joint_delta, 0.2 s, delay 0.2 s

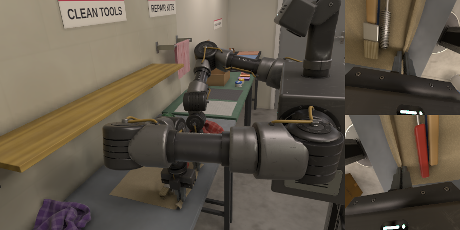R joints 105 13 -127 117 -48 -2 -82, 428 -101 14, 0 10 -99, 100 2 0, 3. L joints 92 17 -107 116 -68 -6 -82, 426 89 14, 0 -10 -99, -100 -1 0, 7. Torso joints 734. Base. Camera 128 759 637, 38 -84 -38, -92 -38 -8

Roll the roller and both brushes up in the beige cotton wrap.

R497501498489501504490497 L497500499488502501488499 B500500500
